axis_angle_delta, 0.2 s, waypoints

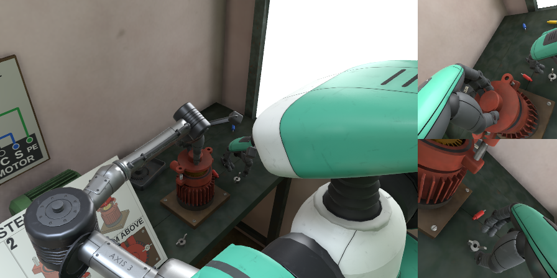R 474 -253 831, -1 0 -100, 99 16 -1, 33, tips 16 22 125, 24 70 126, 6 71 126, -10 40 66, -21 39 59. L 497 -96 967, 0 -7 -100, -86 52 -4, 31, tips 15 -25 124, 24 -71 126, 5 -70 125, -10 -43 56, -22 -42 51. Base. Camera -48 386 1584, 57 -55 -61, -69 -72 2

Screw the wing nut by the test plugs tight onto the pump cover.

right position: -0.3 -0.1 -1.2; rotation: 0.00 0.00 -1.00 6.5; gripper: 2.7; thumb: 0.0 0.5 -0.1; index: 0.0 -0.3 -0.1; middle: 0.0 -0.3 -0.1; ring: 0.0 0.0 0.0; little: -0.1 0.0 -0.1
left position: 0.0 -0.1 -0.5; rotation: -0.82 -0.37 0.44 0.2; gripper: 1.6; thumb: 0.4 -3.3 -1.2; index: -0.3 1.9 -0.5; middle: 0.1 1.6 -0.7; ring: 0.0 0.0 0.0; little: 0.1 0.1 0.0
base: 0.0 0.0 0.0
